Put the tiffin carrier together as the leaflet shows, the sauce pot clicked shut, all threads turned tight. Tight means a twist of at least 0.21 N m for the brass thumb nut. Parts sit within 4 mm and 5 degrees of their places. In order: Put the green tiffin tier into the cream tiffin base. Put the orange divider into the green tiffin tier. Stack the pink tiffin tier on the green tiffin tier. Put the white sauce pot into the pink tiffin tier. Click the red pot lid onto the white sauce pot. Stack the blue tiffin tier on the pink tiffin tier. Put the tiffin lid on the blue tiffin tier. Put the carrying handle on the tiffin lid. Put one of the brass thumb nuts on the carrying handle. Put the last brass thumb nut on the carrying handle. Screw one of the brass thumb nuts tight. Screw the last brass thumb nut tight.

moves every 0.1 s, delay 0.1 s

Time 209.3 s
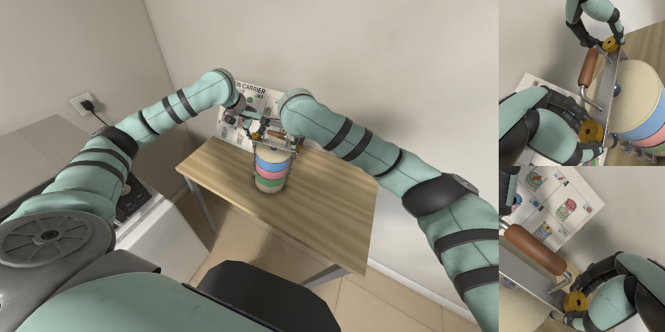C550 R535591348500600501558499582022t509521604i520554605m506557605e580566286 L502591364501600500408501461022t513478604i521442606m505446604e418567324 E520547

Rt501498500i500502500m500502500 Lt499502500i500498500m501497500
Rt501496500i500506500m500505500 Lt500503500i500495500m500496500
Rt502497500i500507500 Lt500504499i501495500
Rt502499500i500505500m500503500 Lt500502500i501494500
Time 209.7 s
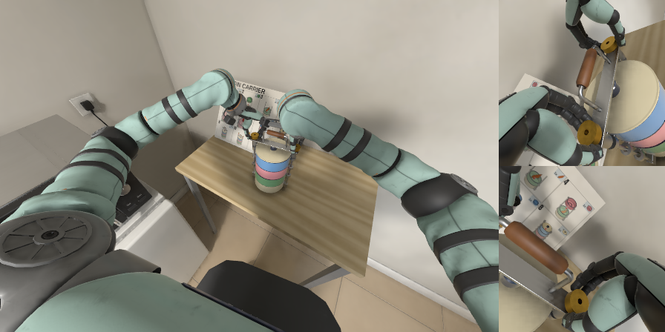C550 R535592348500600501558499582029t510518604i520558605m506560605e580566286 L502592363501600500408501462027t512481604i520441605m506442604e417568324 E520547

Rt502500500m499500500
hold
Rm500499500 Lm500501500
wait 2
R501497498500494500500e502506498 L501498498500494501500
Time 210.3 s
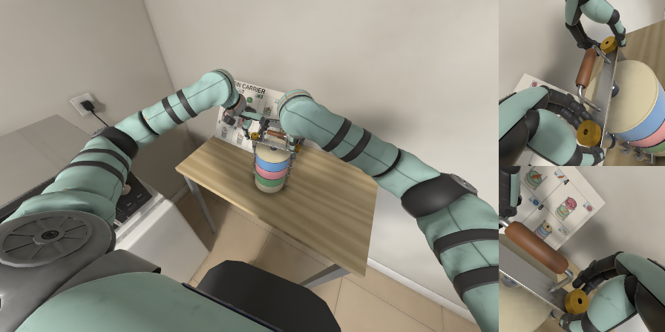C550 R535592348500600501558499582032t512517604i521561605m506561605e580566286 L502592363501600500408501462031t512482604i521437605m505441604e417568324 E520547

R501495498500487500500t501501500 L501497498500487501500i500498501
R502496498500478500500 L502497498500478500500
R501498498500471500500 L501498498500470500500i499502500m500499500
R501499498500467500500 L501498498501467501500i499503500m500498501
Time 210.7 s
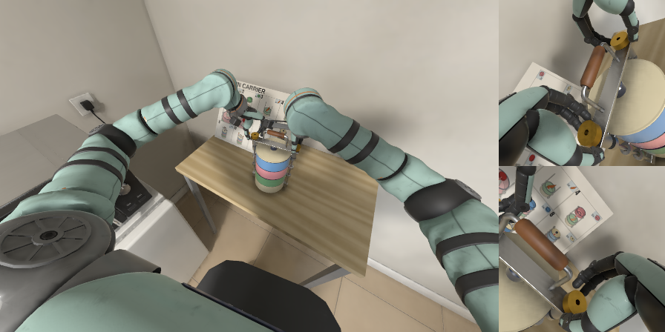C550 R535591348500600500536500593031t512517604i520561605m506561605e585570283 L502591363500600500420500440032t512482604i521435606m505441604e417565324 E520547

R501498498500466500500 L501497498501466500500t501500500e510494505
R501498498500466500500 L501498499500466500500i500502500
R501499499500469501500 L500499499500469500500m500499500
R501499499500481501500 L501498499500481500500
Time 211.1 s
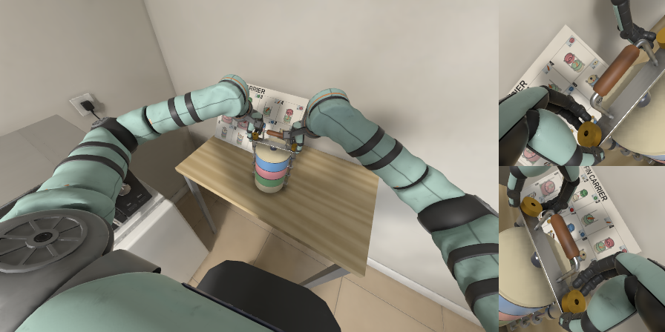C550 R535591348501600501486500599031t513518604i520561605m506561605e591574279 L502591363500600500460500408031t513482604i520438606m505440605e421561327 E520547

L501497499500493500500
R500499499500499500500
Rt500502500i500498500m500497500 L499498498t500497500i500504500m500502500
R499498498t500508500i500492500m500495500 Lt500495500i500506500m500504500
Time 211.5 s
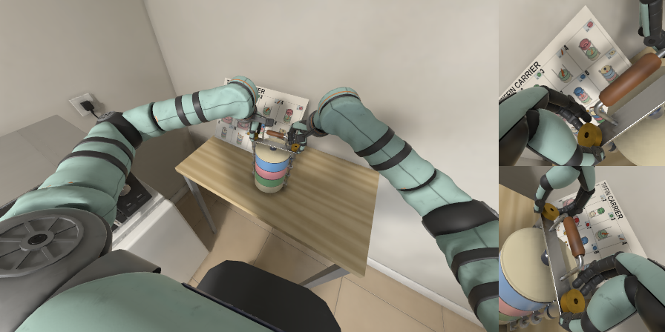C550 R535591348500600500474500597031t513518604i520561605m506561605e592574278 L502591363500600500471500404031t513482604i520439606m505439605e422560327 E520547

Rt500509500i500490500 Li500507499m500504500
Rt500499500i499495500m500495500 Lt500496500i499507499m500505500
Ri499500500m500497500 Lt500501500i499501500m500505500
Rt501511497i499496498m499496498
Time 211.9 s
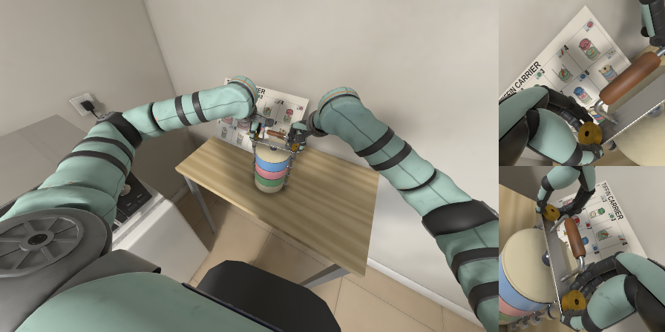C550 R535591348500600500475500597024t512520605i520555606m506557606e592574279 L502591363500600500471500404023t513479605i520444606m505444605e422560328 E520547

Rt502523493i499491497m499492496 Lt500493498i499504499m500501499
Lt501483496i499509498m500504498
Rt501520494 Lt502478494i499511497m500507497
Lt502480494
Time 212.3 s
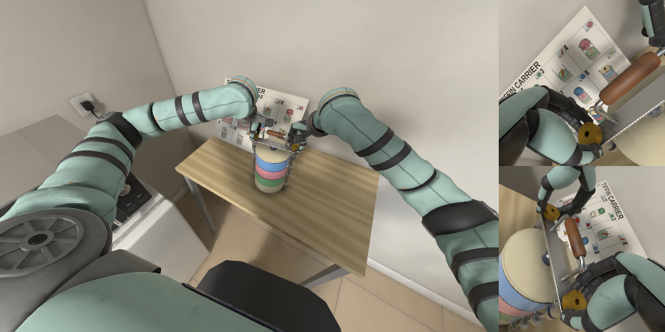C550 R535591348500600500475500597020t513522604i520554605m505556605e592574278 L502591363500600500471500404021t513478604i520445606m506445605e422560328 E520547

R501499499 L500499499i498511496m499508497
R501501499 L501501499
R501502499500502500500 L501503499500502500500
R500502499500510500500t501521493i498490497m500491497 L500503499500510500500t502480494i498512497m500508497
R500502499500517500500t502524492i498489497m500489496 L500502499500517500500t502477492i498513496m500509496
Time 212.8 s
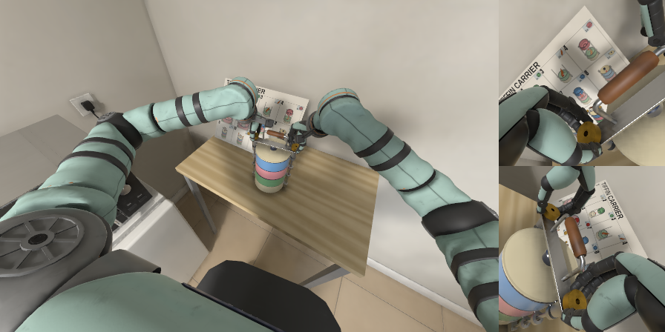C549 R535591348500600501478499597020t512522604i521554605m505556605e591574279 L502592363500600500468500405020t513477604i520445605m504445605e422561327 E520547

R501502500500520500500t503526491i498488496m500488496 L500502499500520500500t502475491i498515496m500511496
R501502500500521500500m499487495 L500502499500521500500t501474490i498516495
R501502499500522500500 L501502499500522500500
R501501499500522500500 L501502499499522500500
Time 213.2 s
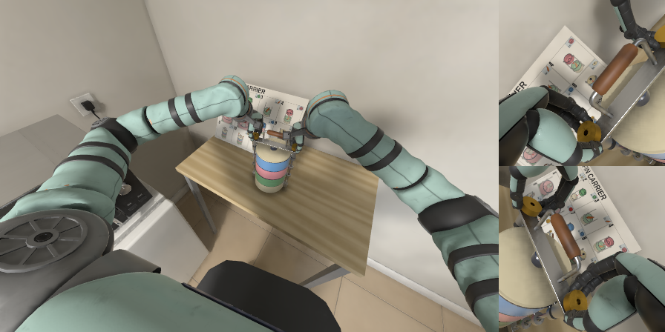C549 R535592348500600501507499600019t508523604i521553605m505556605e588572282 L502592363500600501441501419019t514477604i520444606m504446605e418564326 E520547

R502501500500521500500t509525491 L501502499499521500500
R502501499500521500500 L501502499500521501500
R502501499500521500500e485498507 L501502499500522501500
R502501499500520500500t507519494i498492498m500490497 L501502499500520500500t499481494i499512496m500508497
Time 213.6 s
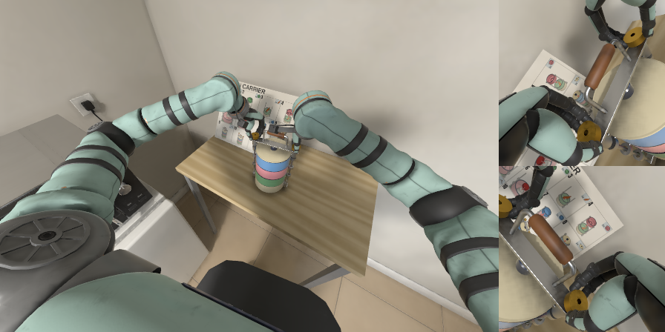C549 R535592348500600501534499594019t508524604i521553605m505556605e585570284 L502592363500600501421500439019t514477604i520444606m504446605e417565325 E520547

R502501499500513500500t502507499i499497499m500497499 L501502499500512500500t500493498i500504499m500503499
Rt499500500i500501500m500501500 Lt500501500i500499500m500499500
Rt500499500m500501500 L501502498i499498500m500498500
Rt500498500i500502500m500502500 Lt499501500i499498500m500498500
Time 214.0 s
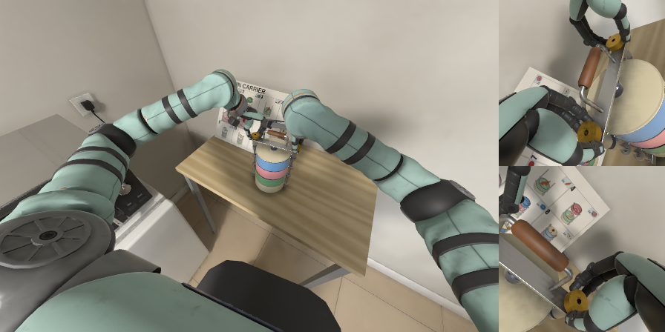C550 R535592348500600501551499586022t507522604i521554605m505558605e581569285 L503591363500600501411500454022t515479604i520444606m504445605e417566324 E520547

Rt501498500i500502500m500502500 Lt499502500i500497500m500498500
Rt500496500i500504500m500504500 Lt499504500i500493500m500495500
Rm500501500 Lt499504500m501495500
Rt501497500 Lt499502500i501493501
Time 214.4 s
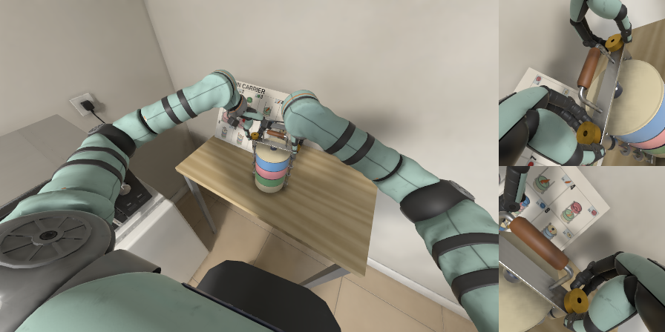C550 R535592348500600501552499586028t508519604i522557605m505561605e581569285 L502592363500600501411501454028t514482604i519442605m504441605e416566324 E520547

Rt503499500i499502500m500499500 Li501494501m501499500
Rt504500500m500501500 Li501494501
Ri499502500
Rt503500500 Li501494501
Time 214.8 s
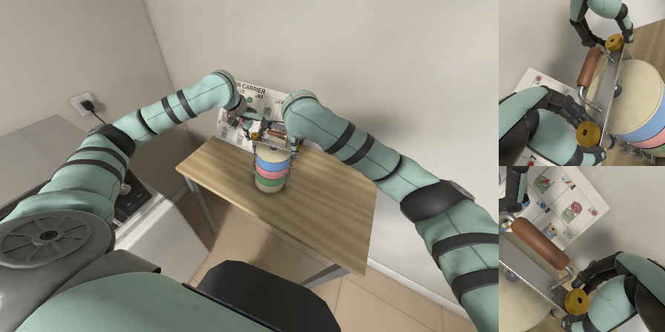C550 R535592348500600501552499586030t510517604i521560605m505560605e581569285 L502592363500600501411501454031t513483604i520440605m505439605e417566324 E520547

hold
hold
R500497499500495500500 L501499499500495500500
R500495499500487500500 L501498499500487501500
R501496499500474500500 L501497498499474501500i500499500e502495502
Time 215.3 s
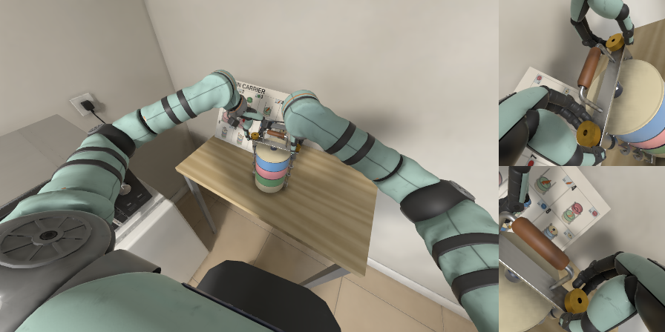C550 R535592348500600500546500589031t513517604i520561605m505561605e583570284 L502592363500600501414501449033t513483604i521435606m505439605e417565324 E520547

R501497498500462500500 L501497498500462500500i499503499
R501498497500457500500 L501497498501457500500i499504499
R501498497500459500500 L501498498500460500500
R501498499501474501500 L501498498500475500500i500502500
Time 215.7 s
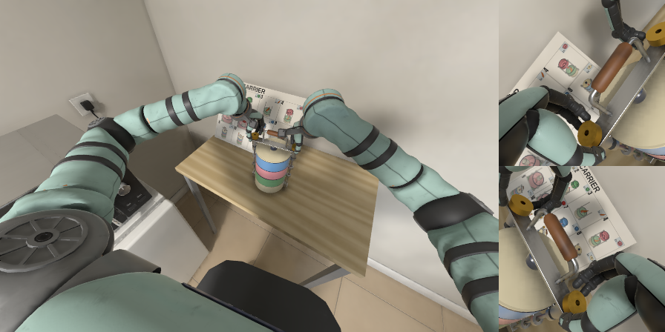C550 R535591348501600500493500600031t513517604i520561605m505561605e590574279 L502591363500600500454500411032t513483604i520438605m505439605e420560327 E520547

hold
R499498499500499500500
Rt500502500i500498500m500497500 L499499499500500500500t499497500i500502500m500502500
Rt500508500i500493500m500495500 Lt499492500i500507500m500507500
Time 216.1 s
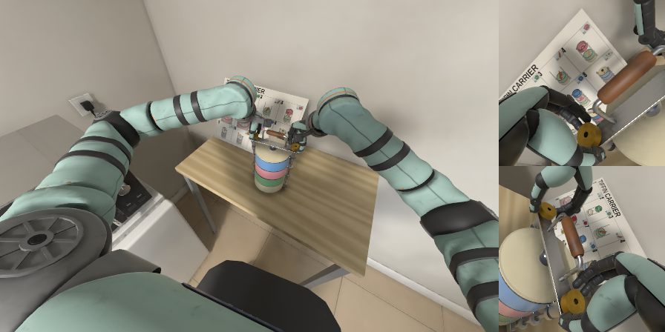C550 R535591348500600501478499597031t513517604i520561605m505561605e591574278 L502591363500600500467500406032t513483604i520439605m505439605e421559327 E520547

R501499498t500510500i500491500 Lt500498500i500501500m500501500
Rt500499500i500496500m500495500 Lt501489498i499505499m500504499
Ri500496500m500498500 Lt502481494i499509498m500507497
Rt501509498i499497499m500495498 Lt503475491i499512497m500511496
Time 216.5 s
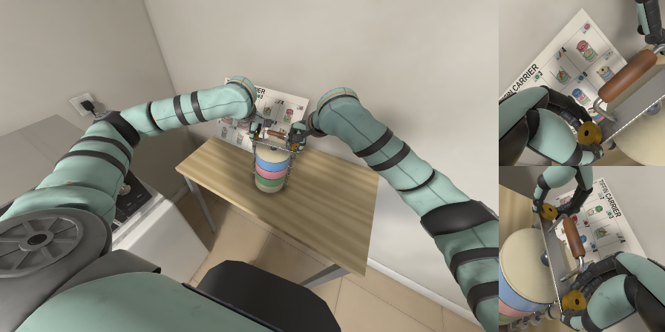C550 R535591348500600501478499597023t513521605i521555605m505557605e591574279 L502591363500600500467500405024t513479604i520442605m505442605e422560327 E520547

Rt502521494i498492497m500491496 Li499512496
Rt503529490i498488496m500488495 Lt503475490i498514496m499511496
Rt502527490
Ri498488496 Li498513496
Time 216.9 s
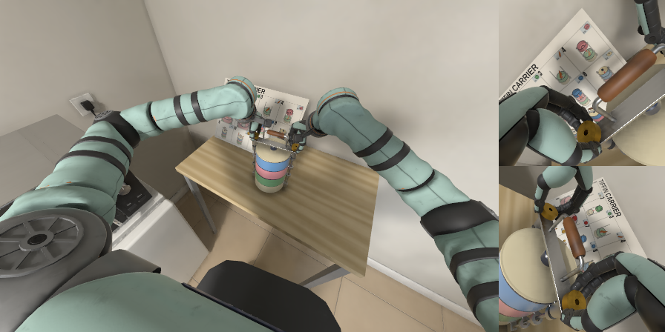C550 R535591348500600501478499598020t513522604i520554605m505556605e591574279 L502591363500600500467500406020t513476604i520444605m505444604e422560327 E520547

Rm499488495 Lt503476491
R500501500 L500500499
R500503499500502500500 L500502499500502500500
R500502499500509500500 L500502499500509500500
R500502500500515500500 L500502500500515500500
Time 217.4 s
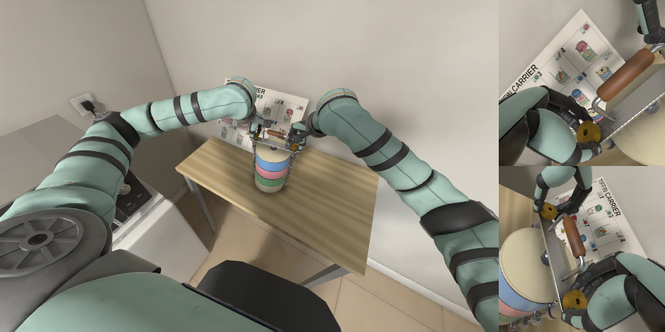C549 R535591348500600501479499598019t513523604i520554605m504556605e591575279 L502592363500600500466500406019t512476604i521444605m504445604e421560328 E520547

R500502500500518500500 L500502500500518500500
R501502500500519500500 L500502499500519500500
R501502500500520500500 L501502499500520500500
R502501499499520500500t509525491m500487495 L501501499500520501500t498476491i498514496m501509497
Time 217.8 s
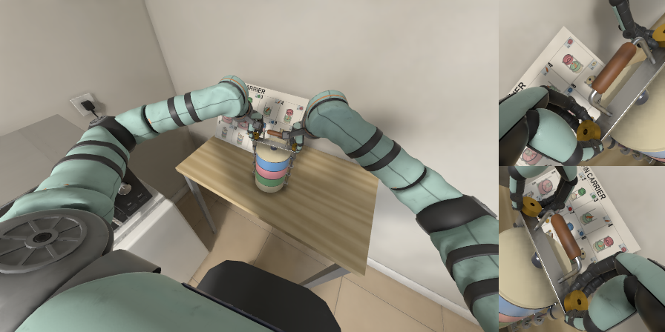C549 R535592348500600501507499600019t508523604i520553604m505556605e588573282 L502592363500600501441501419019t516476604i520443605m504446604e418563326 E520547

R502501499500520500500 L501502499499520501500
R502501499500520500500 L502501499499520500500
R502501499500520500500 L502501498500519500500t496477491
R502501499500518500500t508519494i498492497m500490496 L501502498500518500500t496482494i498512497m500507498e500510498
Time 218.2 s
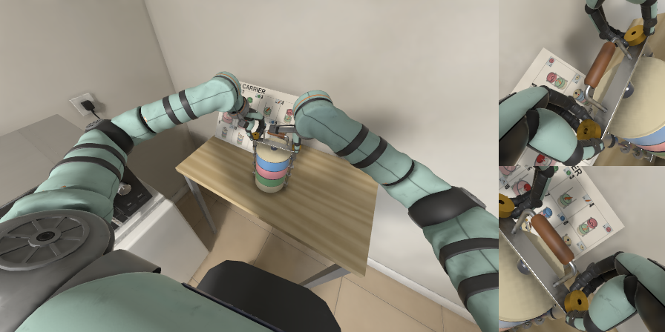C550 R535591348500600501536499593019t507523604i521552604m505556605e584570284 L502592364500600500420500440019t518475604i520442605m504446604e417564325 E520547

R502501499500511500500t503507499i499497499m500496499 L502502497500512500500t498494498i500505499m500502499
Rt500499500i500501500m500501500 Lt499501500i501501500m500499500
R502501498500502500500t501499500i500502500 Lt499501500i501500500m500498500
Rt502499500i500503500m500502500 Lt498502500i501499499m500497500
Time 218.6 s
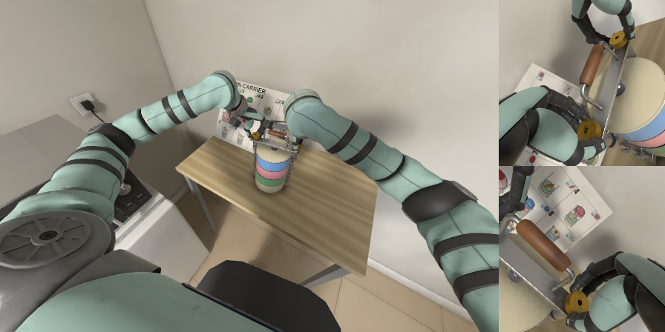C550 R535592348500600501548499588022t506521604i521553604m505557605e582569285 L502592363500600501413501450022t519477604i520441606m504445604e417566324 E520547

Rt501499500i500503500m500503500 L501500497t499502500i501498500m500497500
Rt501497500i500504500m500504500 Lt499502500i501496500m500497500
Rt501497500m500502500 Lt499502500
Rt501497500 Li501497500m500499500
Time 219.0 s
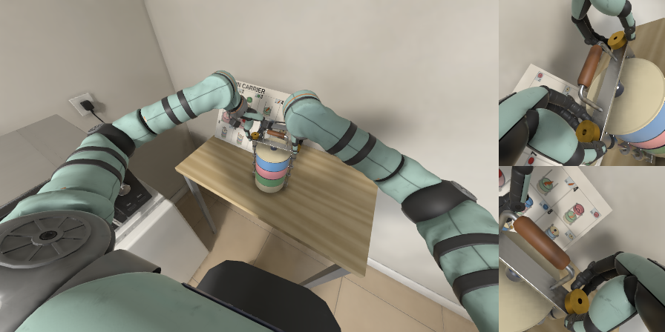C550 R535592348500600501549499587028t507519604i521557604m505561605e582569285 L502592363500600501413500451027t518480604i520439605m504442604e416566324 E520547

Rt503499500i500502500 Li501498500
Rt504500501i499502501
Ri499502501 Li500499500
hold
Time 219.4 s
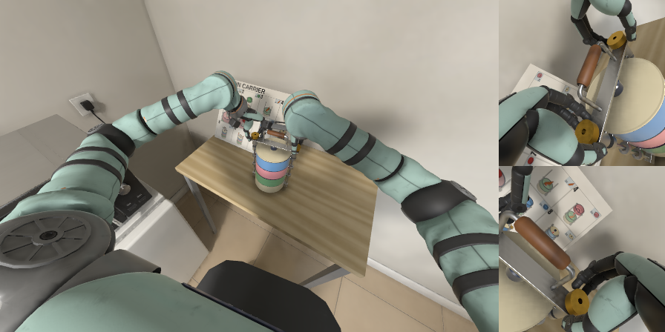C550 R535592348500600501549499587031t510517604i520560605m505561605e582569285 L502592363500600501413500451030t517481604i521436605m504441604e416566324 E520547

Rt502500500
hold
R501498498500499500500t501500500 Li500501500
R501496498500494500500 L500496498500495500500
R501495498500487500500 L501494498500487500500
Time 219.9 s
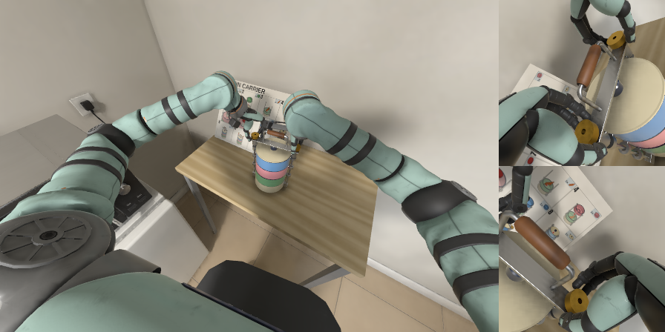C550 R535592348501600500545499589031t512517605i520561605m505561605e582569284 L502592363500600500414500448030t517481604i521436605m504441604e416565324 E520547

R500496498500476500500 L501495498500476500500t499501500i500502500
R501497498500466500500 L501497498500466500500i500502500m501500500
R502498498500462500500 L501498498500462500500t498501500m501499501
R502498498500464500500e513512489 L502498499500464500500t497501500m501498501
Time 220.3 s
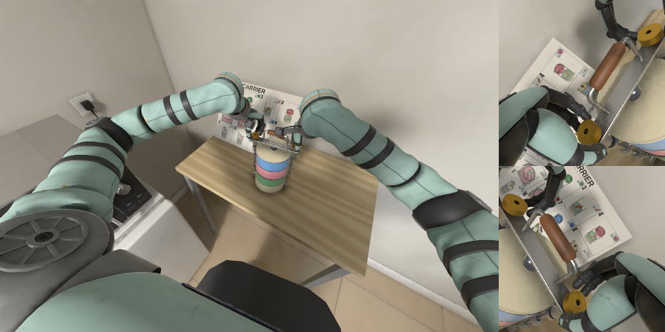C550 R535591348501600500501500600031t512517605i520561605m505561605e589573280 L502591363500600500446500416030t516482604i521438605m504441604e418561326 E520547

R501499499500478501500 L502498499500478500500
R500499499 L500498499
R499499499500499500500 L499498499500499500500i499500500
Rt500503500i500497500m500498500 Lt499498500i499503500m501502500
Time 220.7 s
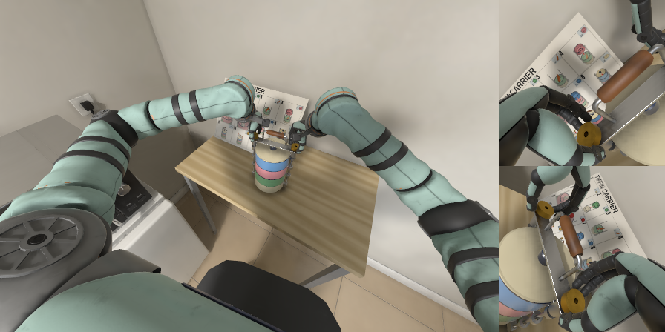C550 R535591348500600500481500598031t512517605i520561605m505561605e590575279 L502591363500600500464500407031t514482604i520438605m505439605e421559327 E520547

R499498498t500505500i500495500m500496500 Lt499492500i500505500m501504500
Rt500505500i500495500m500496500 Lt499491500i500505500m500504500
Rt501500500i500495500m500496500 Lt500496500i500505500m500504500
Rt500499500i500495500m500496500 Lt500501500i500501500m499500500
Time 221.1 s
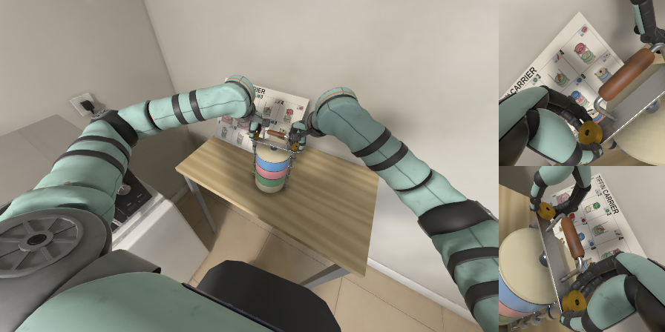C550 R535591348500600500481500598024t513520605i520556606m505557605e590575279 L502591363500600500464500407023t512478605i520442606m505443605e421559327 E520547

Rt500506499i500498500m500498500 Lt501491498i499505499m500504499
Rt501517496i499494498m500495498 Lt502480493i499509497m500508496
Rt502527491i498490496m500491496 Lt503472489i498513496m500512495
Rt503528489i498488495m500489495
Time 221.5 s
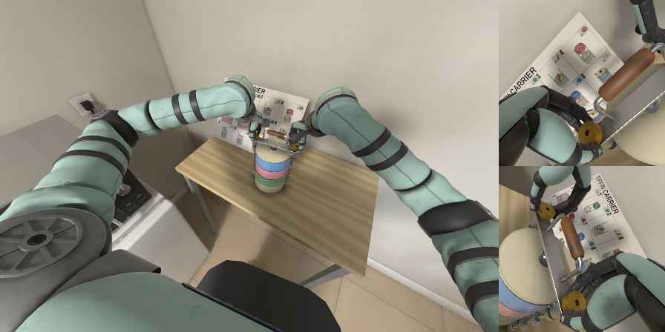C550 R535591348500600500481500598020t513522604i520554605m505556605e591575279 L502591363500600500464500407020t512476604i520443605m505445604e421559327 E520547

Rt502528490i498487496m500487495 Li498514496m499511496
R501499499t502526490 Lt504475491
R501501499i498488496 L501501499
R501503499500501500500 L501503499500502500500t505475490
R501503499500506500500 L501502499500506500500
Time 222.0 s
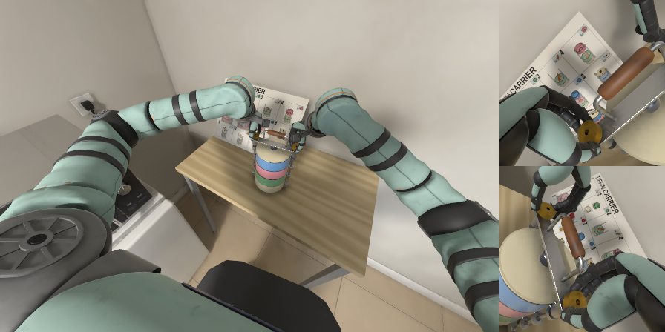C550 R535591348500600501482500598019t514523604i520553605m506556605e591575279 L502591363500600500463500407019t511476604i520444605m505446604e421559327 E520547

R501502499500510500500 L501502499500510501500
R501502499500512500500 L501502499500512501500
R502502499500513500500 L502502499500512500500
R502501499500513500500 L502502498499513500500
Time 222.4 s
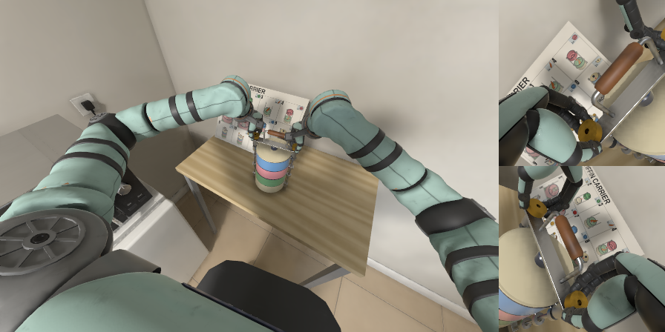C550 R535591348500600501499499600018t512523604i520552605m506556605e589574280 L502592364500600501448501414019t514476604i520443605m504447604e419561326 E520547

R502501499500512500500 L502501498499513500500t502475490i498515495m500508497
R503502499500512501500 L502502498500513500500
R503501499500513500500t505526490i498491497m499486494 L502502498500513500500
R503501499499513500500 L502501498500513500500t499476491m501507498
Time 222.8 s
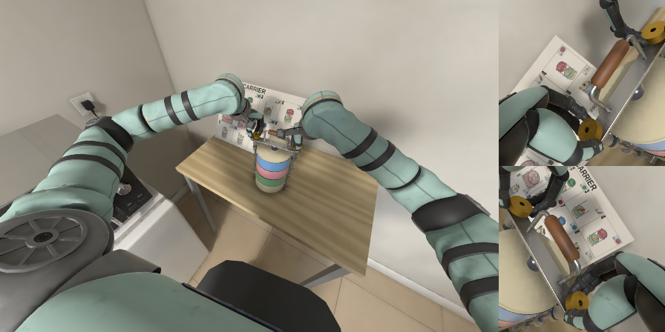C550 R535591348500600501517499599018t509523604i520551604m506557605e587573282 L502591364500600501433501426018t516475604i520442606m504448603e417562325 E520547

R503501499499513500500 L502502498499513501500
R503501499500513500500t509526490m498485494 L502502498499513501500
R503501499500513500500 L502502497500513500500t497476491i498517495m500505498
R503501499500513500500 L502502497500513500500
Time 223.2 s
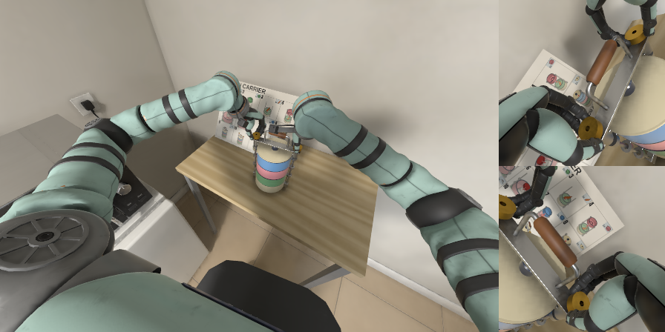C550 R535592348500600500535500594018t507524604i520550604m506557605e584572283 L502591364500600501421501439018t516475604i520441606m505448604e417563325 E520547

R503501499500513500500t509520493i499494498m499488495 L502502497500512501500t497482494i499513497m500504499
R503501499500509500500t503507499i500498500m500496499 L502502497499508501500t499494498i500505499m500501500
Rt499500500i500501500m501500500 Lt501501500i500499500m501500500
Rt499499500m500502500 Lt501501500i500499500m500499500
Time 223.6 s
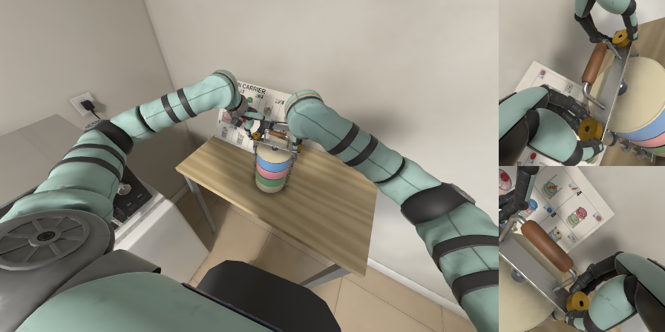C550 R535592348500600501545499589020t507522604i520551605m506558605e582570284 L502592363500600500414500448020t516477604i520441606m504447604e417563324 E520547

Rt500499500i499502500m500502500 L502501497500501500500t500502500i500498500m500498500
Rt500499500i500502500m500503500 Lt500502500i500498500m500497500
Rt501495499i500506500m500505500 Lt500503500i500496500m500496500
Rt503495500i500507500m499503500 Li500496500
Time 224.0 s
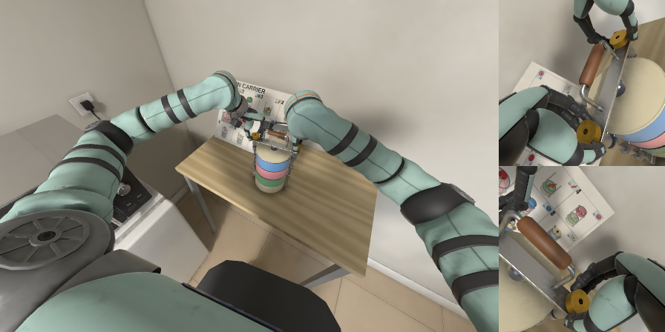C550 R535592348500600500546499589026t507520604i520555605m507561605e582571284 L502592363500600500414500449027t516480604i520438606m504444604e416564324 E520547

Rt504497500i500507500m499500500 Li500496500
Rt504500500i500503500 Lt499502500i500500499m500498501
Rt503501500 Lt498501500i500503500m501498501
L500499499m501498501
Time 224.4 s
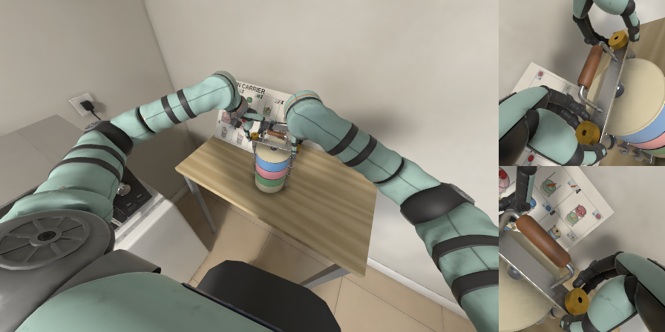C550 R535592348500600501546499589032t512517604i520561605m506562605e582571284 L502592363500600500414500449031t515482604i520436605m505441605e416564324 E520547

Lt498501500m501498500
hold
Li500502499m500499500
R501498498500499500500 L500498498500499500500t499500500
R501496498500494500500 L500496498500494500500
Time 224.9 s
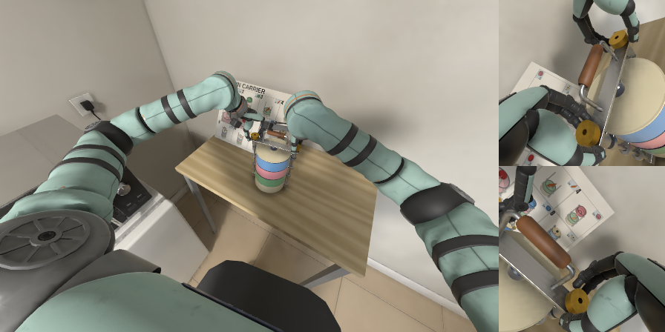C550 R535592348500600500545499589031t512517604i520561605m506561605e582571284 L502592363500600500414500448031t514483604i520439605m505439605e416564324 E520547

R501494498500487500500 L501494498500487500500e502499501
R501496498500477500500 L501495498500477500500
R501498498500469500500 L501497498500469501500
R502498498500465500500 L501498498501465501500
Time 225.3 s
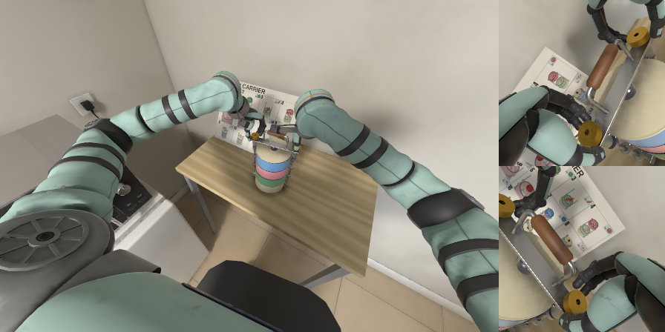C550 R535591348501600500515500599031t512517604i520561605m506561605e587573281 L502591363500600500435499424031t513482604i520439605m505439605e417561325 E520547

R502498499500466500500 L501498498501466500500
R501499499500479501500 L501498499500479499500
R500499499500493501500 L501498499500493500500
hold
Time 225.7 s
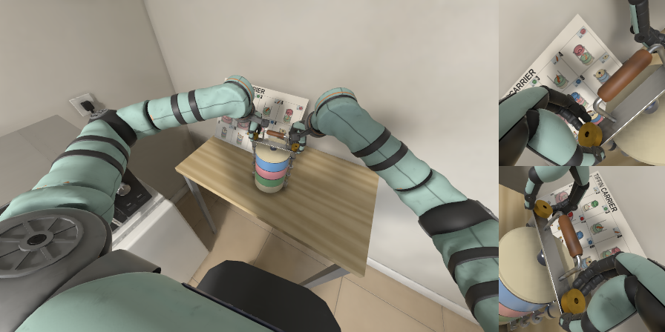C550 R535591348500600500482500598031t512517604i520561605m506561605e590575279 L502591363500600500463500407031t513482604i520439605m505439605e420558327 E520547

Rt500502500i500498500m500498500 Lt500498500i500501500m500502500
Rt500507500i500493500m500492500 Lt500492500i500507500m500504500
Rt500502500i500500501m500499500 Lt500496500i500509500m500504500
Rt501510498i499497499m500496498 Lt500496500i500504500m500504500
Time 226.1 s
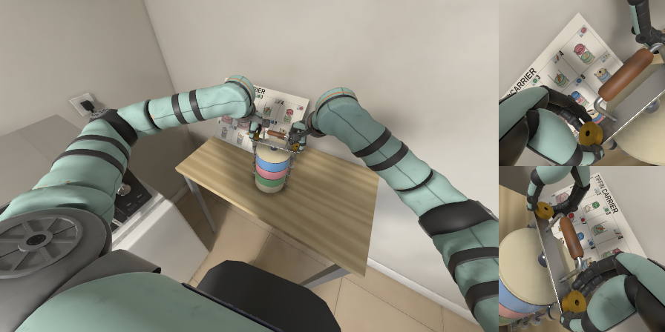C550 R535591348500600500482500598025t512520604i520557605m506557605e591575279 L502591363500600500463500407024t513479605i521443605m505442605e421558327 E520547

Rt502518495i499494498m499493497 Lt500501500i499498500m500504500
Rt503525492i499489497m499489496 Lm500504500
Rt502523492 Lt500494498i499504499m500501499
Rt502524491i499490497m500488496 Lt501484496i499510498m500505498
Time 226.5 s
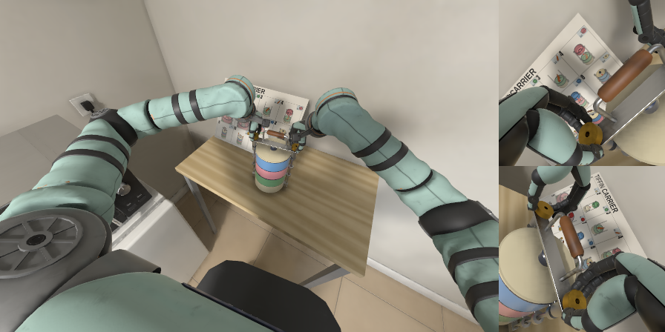C550 R535591348500600500482500598020t513523604i520555604m505557604e591575279 L502591363500600500463500407024t513480604i520442605m505444605e421558327 E520547

Ri498490497 Lt501484496m500506497
Rm500487496 Lt502483495i499510498m500508497
L500499499t502482495
R500500499 L500501499t502481494i499511497m500509497
R500502499500502500500 L500503499500502500500
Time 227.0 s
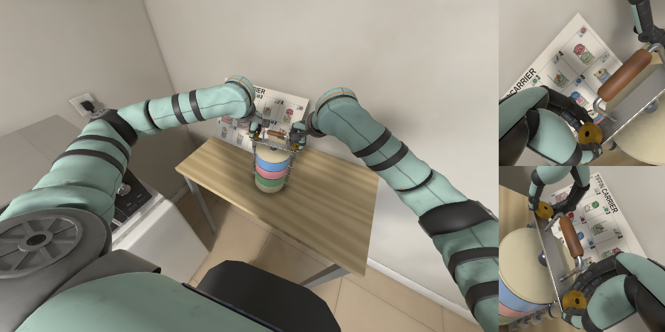C550 R535591348500600500482500598020t513523604i519555604m505556605e591575279 L502591363500600500463500407020t512478604i520445605m506445605e421558327 E520547

R500503499500506500500 L500503499500507500500t503479493
R500502499500511500500 L500502499500511500500t503477492i497512496m499510496
R500502500500514500500 L500502499500513500500t503475490i497514495m499512495
R500502500500514500500 L500502499499514500500
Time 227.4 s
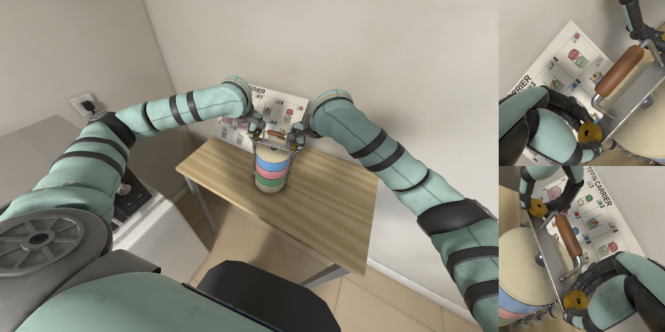C549 R535591348500600501496499600020t510524604i520555604m505557605e589574280 L502591363500600501450501413020t515477604i520444605m505446604e419560327 E520547

R501502499500514500500 L501502499499514500500t501475491m500511496
R501502499500514500500 L501502499500514500500t499476491
R502501499500514500500t508524491m500486494 L501502498500514501500
R502501499499514500500 L501501498500514501500
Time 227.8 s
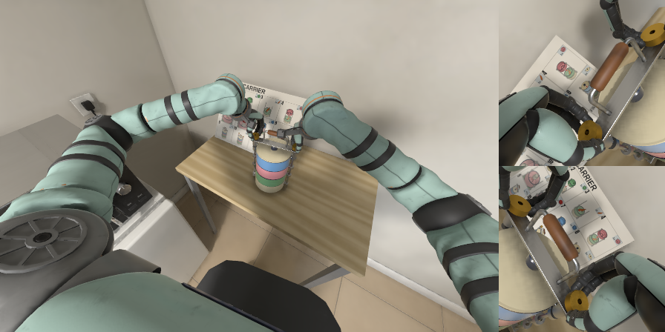C550 R535591348500600501517499599019t507524603i520554604m506558605e587573282 L502591363500600500434500425019t518476604i520444605m505447604e417561326 E520547

R502501499499514500500t511524492 L501501498500514500500t496476491m500509497
R502501499500515500500e490501504 L501502498500515500500
R502501499500515500500t513524491m498485494 L501501497500515500500t493476491i498516495
R503501499500514499500t507518494i499495499m498488496 L501501497500513500500t494482494i499513497m500506498
